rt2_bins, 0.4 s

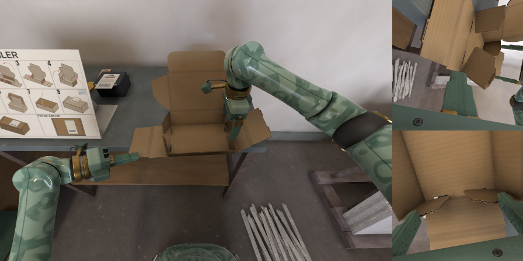R 518 -111 85, -3 0 -100, 100 8 -3, 109. L 414 200 39, 46 -79 -40, 6 -43 90, 0. Base. Head 0 52. Camera 184 1 466, 62 0 -78, 0 -100 0

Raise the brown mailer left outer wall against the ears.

0 128 128 128 128 128 128 0 108 137 90 111 121 135 254 128 128 128 128 128
